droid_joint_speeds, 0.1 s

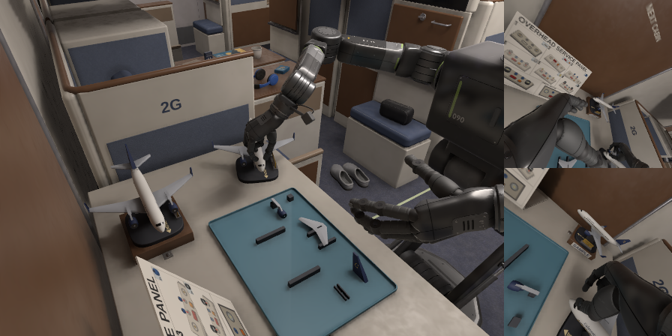R joints 104 44 -102 92 -118 67 -123, 601 -244 147, 2 -12 -99, 100 -6 3, 4, tips 22 31 124, 21 59 123, 6 40 64, -11 48 117, -20 38 54. L joints 63 35 -13 87 81 -76 77, 592 193 366, 7 -98 -16, -93 -13 34, 96, tips 15 12 123, 21 -106 124, 4 -106 125, -13 -107 122, -28 -104 102. Torso joints 281. Base. Camera 928 464 694, -31 -73 -60, -91 41 -3

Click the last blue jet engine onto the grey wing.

[0.02, -0.50, -0.19, 0.05, -0.22, 0.19, 0.25, 0.96, 0.000, 0.000, 0.000, 0.000, 0.009, 0.011, 0.000, 0.000, 0.000, 0.000, 0.000, 0.000, 0.000, 0.000, 0.000, 0.13, 0.00, -0.01, -0.02, 0.00, -0.06, 0.06, 0.00, 0.000, 0.000, 0.000, 0.000, 0.000, 0.000, 0.000, 0.000, 0.000, 0.000, 0.000, 0.000, 0.000, 0.000, 0.000, -0.040, 0.000, 0.000, 0.00]
